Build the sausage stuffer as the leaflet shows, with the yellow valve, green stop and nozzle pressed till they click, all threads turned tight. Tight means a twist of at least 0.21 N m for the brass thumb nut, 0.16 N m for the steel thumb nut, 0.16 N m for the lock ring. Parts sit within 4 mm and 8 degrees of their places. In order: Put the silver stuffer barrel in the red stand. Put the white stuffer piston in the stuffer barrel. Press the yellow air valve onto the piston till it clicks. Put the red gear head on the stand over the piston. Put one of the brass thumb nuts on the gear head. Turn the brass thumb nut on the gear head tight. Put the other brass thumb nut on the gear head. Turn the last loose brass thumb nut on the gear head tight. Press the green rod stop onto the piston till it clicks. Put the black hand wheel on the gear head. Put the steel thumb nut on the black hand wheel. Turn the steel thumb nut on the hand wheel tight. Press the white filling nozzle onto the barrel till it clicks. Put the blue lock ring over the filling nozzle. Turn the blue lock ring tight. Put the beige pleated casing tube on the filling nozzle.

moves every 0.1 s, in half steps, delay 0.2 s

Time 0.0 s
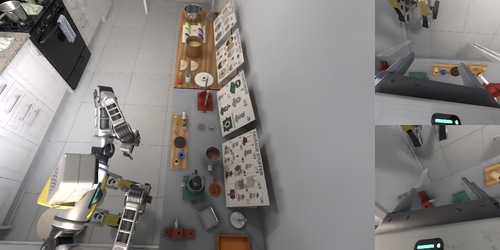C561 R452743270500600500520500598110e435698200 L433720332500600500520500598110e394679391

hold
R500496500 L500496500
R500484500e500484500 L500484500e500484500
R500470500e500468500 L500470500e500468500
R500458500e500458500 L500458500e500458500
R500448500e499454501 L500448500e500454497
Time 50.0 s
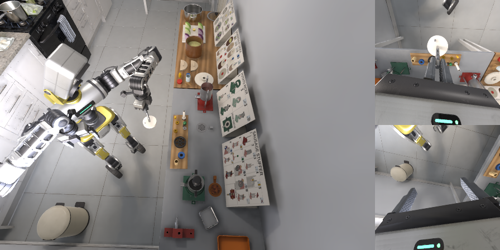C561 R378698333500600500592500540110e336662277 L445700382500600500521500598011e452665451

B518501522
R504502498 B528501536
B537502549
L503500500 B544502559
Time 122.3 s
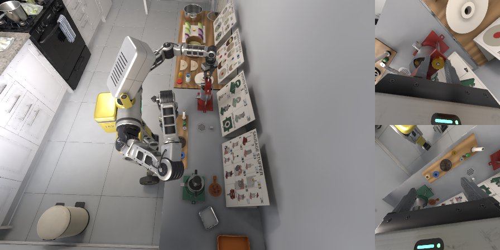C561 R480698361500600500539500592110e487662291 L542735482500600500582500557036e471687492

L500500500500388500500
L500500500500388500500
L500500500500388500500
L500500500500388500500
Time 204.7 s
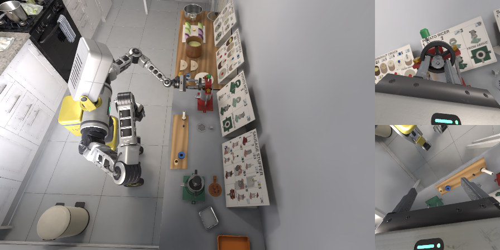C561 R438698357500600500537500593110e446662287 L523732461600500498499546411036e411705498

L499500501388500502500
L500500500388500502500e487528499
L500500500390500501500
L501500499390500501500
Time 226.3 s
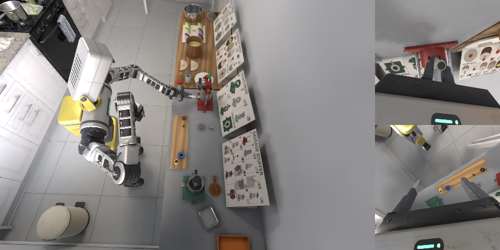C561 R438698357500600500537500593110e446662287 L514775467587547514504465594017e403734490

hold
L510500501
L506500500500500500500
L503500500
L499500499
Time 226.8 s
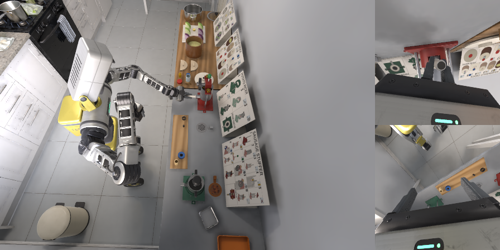C561 R438698357500600500537500593110e446662287 L514775466587547514503465594017e403734490

L497500500
L496500499
hold
hold
L497500500
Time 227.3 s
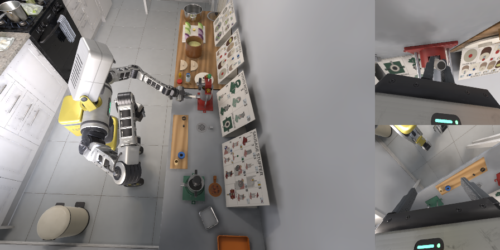C561 R438698357500600500537500593110e446662287 L514775466587547514503465594017e403734490

L500500500500500500517
hold
hold
hold
hold
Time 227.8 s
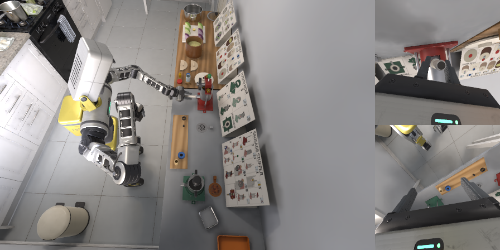C561 R438698357500600500537500593110e446662287 L514775466587547514503465594034e403734490

hold
L476486496
L453470492
L442450489494498500500e464468535
L444428486486496500500
L464400486477494504500
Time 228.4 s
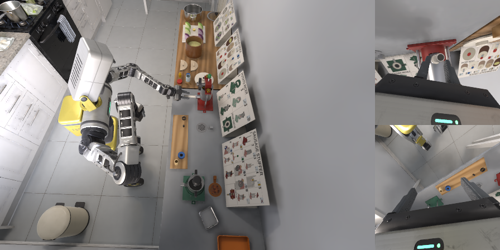C561 R438698357500600500537500593110e446662287 L505769465587547514503467594034e397731495

L485380486470490505500
L497370486465488508500
L498366484461486510528
L499366477458484510500e540458502
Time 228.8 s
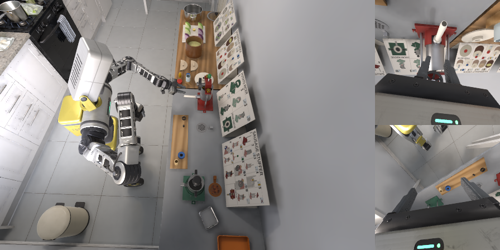C561 R438698357500600500537500593110e446662287 L500748462585552510498484599034e395723499

L500370467454484511500e551464493
L500380448452482513500e574468474
L498394424452478516500
L498420397451476517500
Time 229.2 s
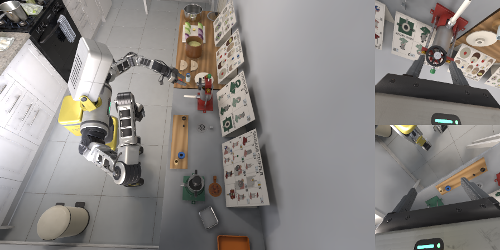C561 R438698357500600500537500593110e446662287 L500720457580561502486516598062e404715499

L499446378450474519500
L499474367451472520500
L499490361451470523500
L497500360453468524500e571496399
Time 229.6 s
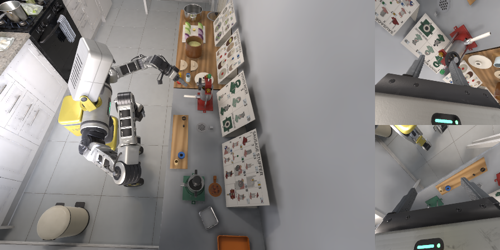C561 R438698357500600500537500593110e446662287 L499704429570571490461549578062e430710481

L497502360454466525500e559488399
L497504360456466527500e547482407
L497504360454466528500e539480400
L497510360457464528500e529494393
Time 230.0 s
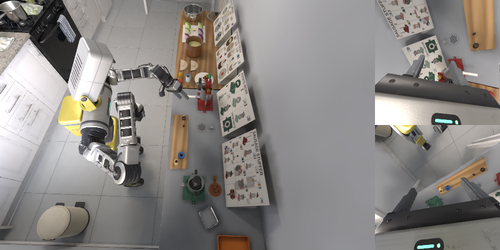C561 R438698357500600500537500593110e446662287 L499704402560578482437560549062e441709465

L497522363461464529500e518508391
L496546373463466531500e505524401
L496570384466466531500e495538415
L499596408468466531500e485554437
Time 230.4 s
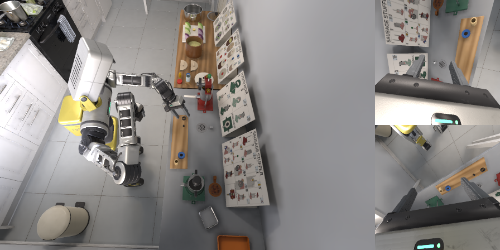C561 R438698357500600500537500593110e446662287 L498707372548583472416553512062e447706441

L498616429471466531500e477568457
L499628452473468529500e469580471
L499634466477470528500e462584476
L499638475481474526500e460576481
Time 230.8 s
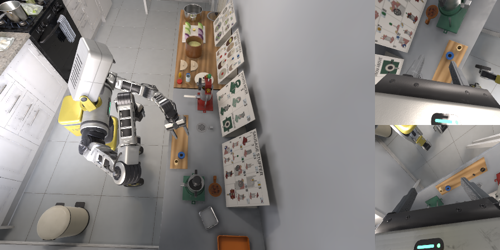C561 R438698357500600500537500593110e446662287 L497729353536586464407530479062e445717426

L498634476482476525500e463562484
L497620480486480520500e468546487
L498604484491484516500
L498578490495490509500
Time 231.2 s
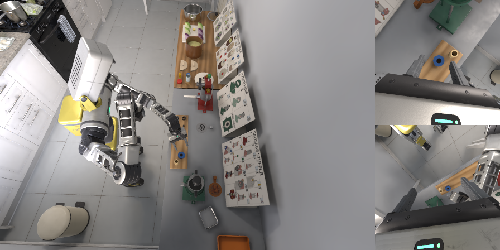C561 R438698357500600500537500593110e446662287 L497761346526587457410505456062e435735420

L498554496496496504500
L500526500
L500508503500500500500
hold
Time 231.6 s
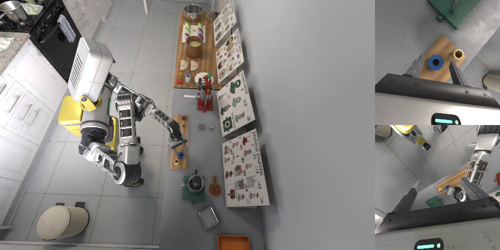C561 R438698357500600500537500593110e446662287 L496774345524587456412499452062e432738419

hold
hold
L501516501
L501534501
L500542500
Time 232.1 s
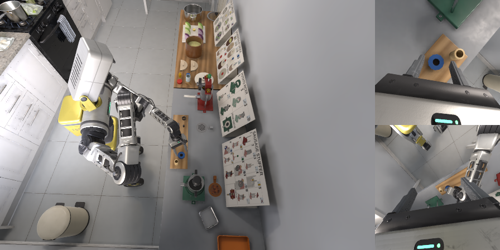C561 R438698357500600500537500593110e446662287 L496775345524587456412500452062e432739419

L500542500
L500538500
L500532500
L500520500
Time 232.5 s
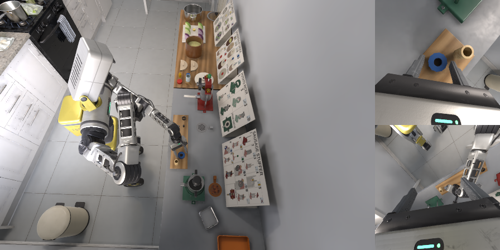C561 R438698357500600500537500593110e446662287 L497783345524587456412500452062e430741418

hold
hold
L499498499500500500460
L500500500500500500460
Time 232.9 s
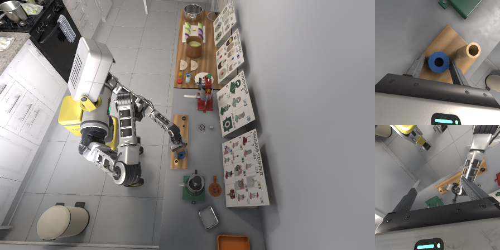C561 R438698357500600500537500593110e446662287 L497787345524587456412500452062e429741417

L500500500500500500460
L500500500500500500490
L500500500500500500490
L500500500500500500490
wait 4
L499472501
L500446506501502499500e512492517
L499438527505508491500e514496535
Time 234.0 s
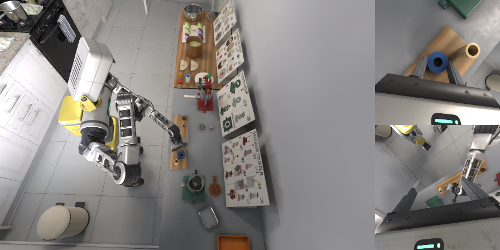C561 R438698357500600500537500593110e446662287 L496786345524587456412500452047e429742417

L496442551508516483500e507506556
L494444582515528473500e501510583
L492448605522536463500e498508605
L491460615527540460500
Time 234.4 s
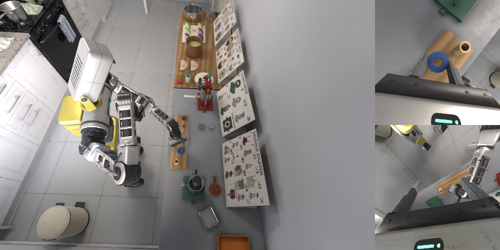C561 R438698357500600500537500593110e446662287 L496772353529586458409511460047e431742430

L491474615531542458500
L492486611534542458500
L493494606536542459500e471486607
L493502603538540462500e466478603
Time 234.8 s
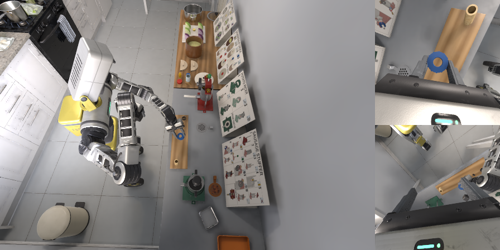C561 R438698357500600500537500593110e446662287 L494765375542583464409541489047e429743448

L493506601540538463500
L493510598543538463500
L494514596544538465500
L494514596546536466500
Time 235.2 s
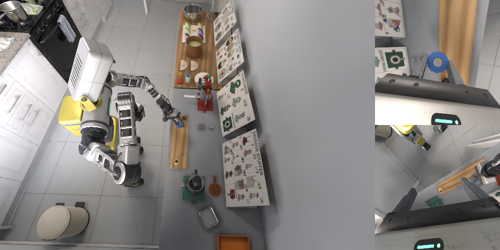C561 R438698357500600500537500593110e446662287 L492765400558577473431564535047e419738475

L493514598549532469500e447462571
L492514599550530470500e447458565
L493514603553530470500
L491516609554530471500
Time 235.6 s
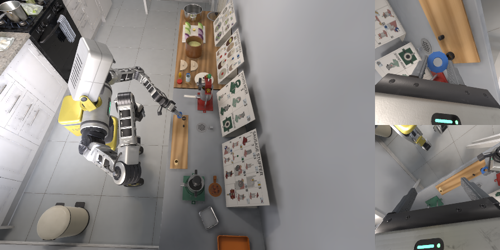C561 R438698357500600500537500593110e446662287 L491768422570569482462558572047e407730491

L489516614554528474500
L488516618552524477500
L489516616549520480500
L496516601539514485500
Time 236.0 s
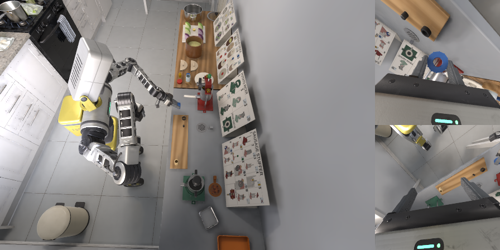C561 R438698357500600500537500593110e446662287 L489771443580560490487533594047e396724499

L505512576527508489500e478480512
L521506545517504494500
L533502520508502497500
L526502505
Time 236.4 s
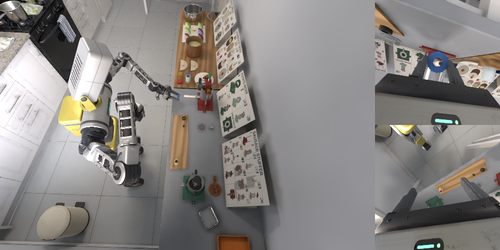C561 R438698357500600500537500593110e446662287 L488774464586551497501505600047e386718504

hold
L500498500500500500500
L499498499
hold
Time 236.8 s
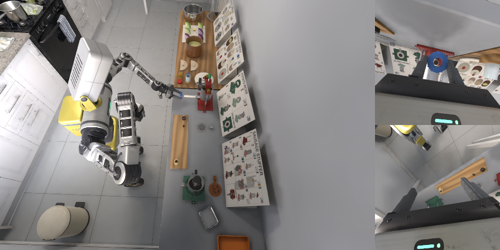C561 R438698357500600500537500593110e446662287 L493775467586550498502501600047e389719503

hold
L514500500501500499500
L530498498
L532498498
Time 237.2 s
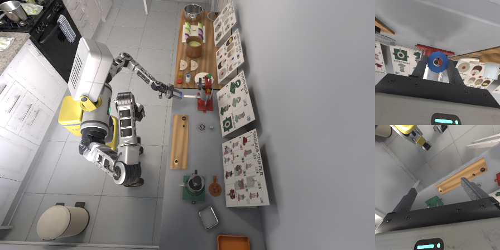C561 R438698357500600500537500593110e446662287 L493774467586550498503500600047e389719503

L527498498499502501500
L523500499492502500500
L518500498482500499500
L517502499472500501500
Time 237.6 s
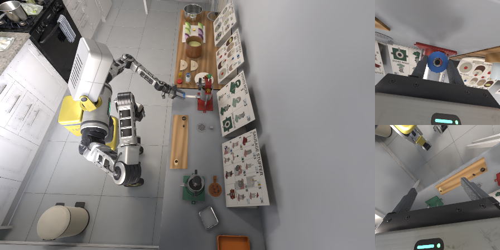C561 R438698357500600500537500593110e446662287 L500774466586550496503501600047e393720501

L518502498466500501500
L518500498463500501500
L518500498463500501500
L520500499462500500500
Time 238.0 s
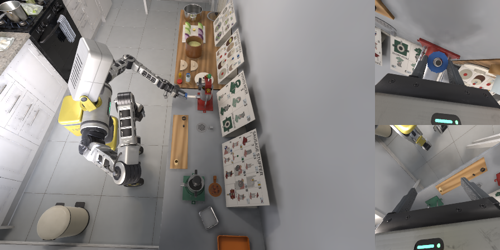C561 R438698357500600500537500593110e446662287 L504775466586549486503523597047e395721501

L518500498462500500500
L517500499463500501500
L520498499463500501500
L520498499463500501500
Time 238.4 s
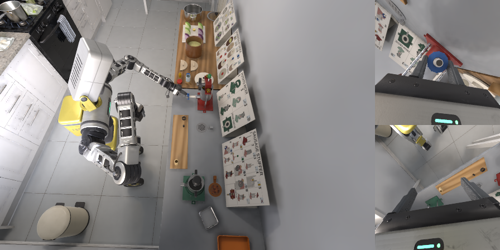C561 R438698357500600500537500593110e446662287 L508775465586542471503553585047e398721499

L518500498463500501500
L518500498462500503500
L518498501463500501500
L518498501465500500500
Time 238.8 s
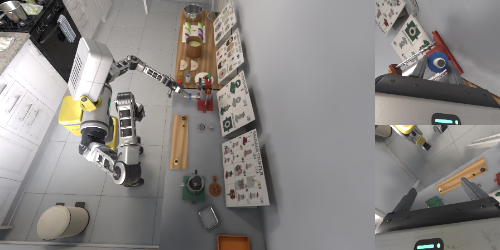C561 R438698357500600500537500593110e446662287 L512774465586534461502572569047e402720498

L517498499466500501500
L516498501472500501500
L514498500480500501500
L514500500
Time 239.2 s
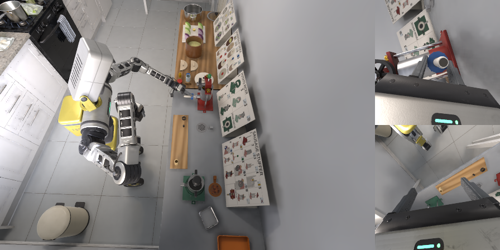C561 R438698357500600500537500593110e446662287 L517774465585523453502589546047e409722494

L517500499497500500500
L520500499
L518500501
L510500501
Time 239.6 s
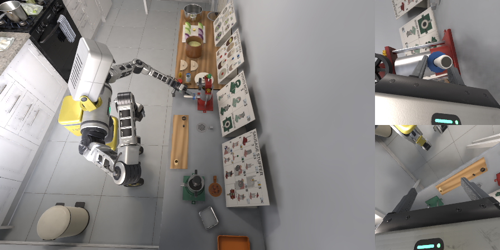C561 R438698357500600500537500593110e446662287 L520774465585520452502591541047e413723491

hold
hold
hold
hold
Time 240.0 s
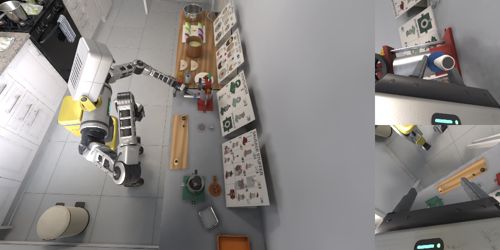C561 R438698357500600500537500593110e446662287 L521774465585521452501591542047e414723490

L506500500547500497504
L506502500593500497500
L506502500610500497500
L504502501610500497500
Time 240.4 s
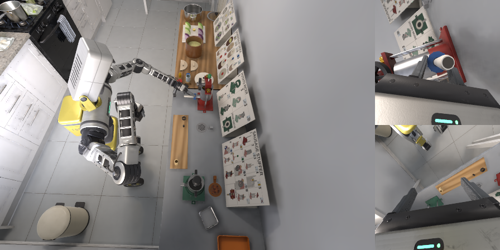C561 R438698357500600500537500593110e446662287 L521774465585531458502579562047e413721492

L506502503612500495500e515484495
L506502503613500497500
L507502501612500498500
L507500501610500497500
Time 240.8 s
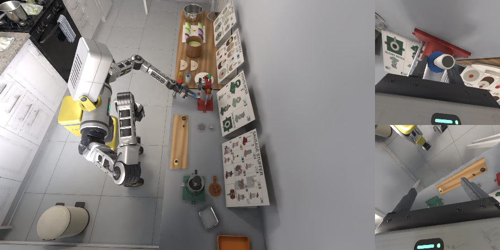C561 R438698357500600500537500593110e446662287 L521774466586550494503507600047e413716494

L507500501610500497500e555510450
L507500501612500498500
L506500503612500498500
L506500500605500497500e542528435
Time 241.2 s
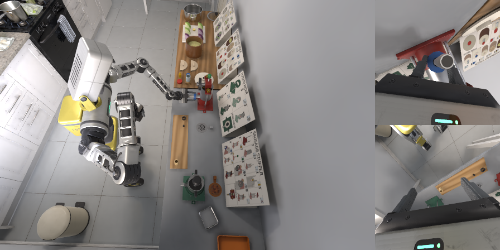C561 R438698357500600500537500593110e446662287 L521774466587537532502431573047e422716487

L506498500565500498500
L504500498523500499500
L504500498
hold
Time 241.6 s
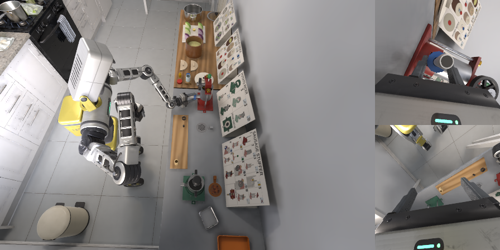C561 R438698357500600500537500593110e446662287 L521774466588511547500402521047e431721475

L500500500
hold
hold
hold
L501500499500500500511
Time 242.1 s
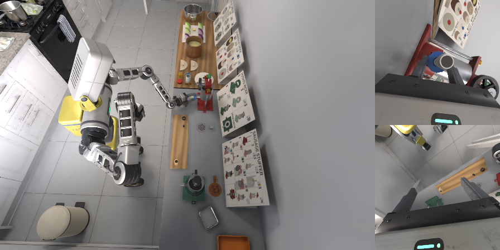C561 R438698357500600500537500593110e446662287 L521774466588510547500402521047e431721475

hold
L503500500
hold
L500500500499500501500
L500502500463502501500
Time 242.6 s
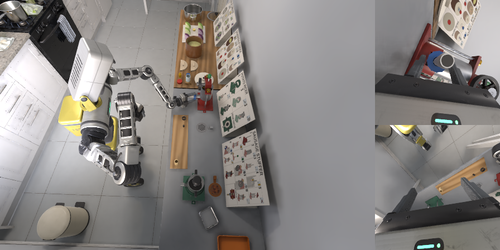C561 R438698357500600500537500593110e446662287 L522774466588510547500402521058e431721475

L500502500418502502500
L499502501395500503500e459470561
L500500500390500503500
L501500499390500503500
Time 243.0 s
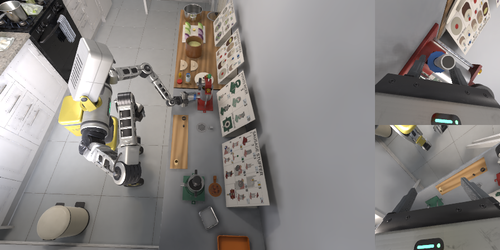C561 R438698357500600500537500593110e446662287 L522774466588529539502418557058e425717483

L500500497390500503500e450490544
L500502497388502502500
L499500499390502501500
L497502500391500502500
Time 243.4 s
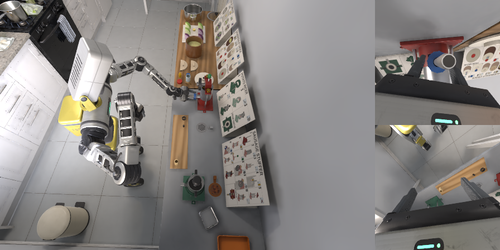C561 R438698357500600500537500593110e446662287 L522774466587549509502478597058e417715491

L500500500393502503500
L501498499428502501500
L501496499473502499495
hold
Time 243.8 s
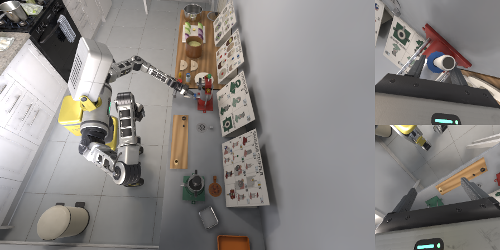C561 R438698357500600500537500593110e446662287 L522774466586539466502563578058e412718494

L500500500500500500495
hold
L499500499500500500495
hold
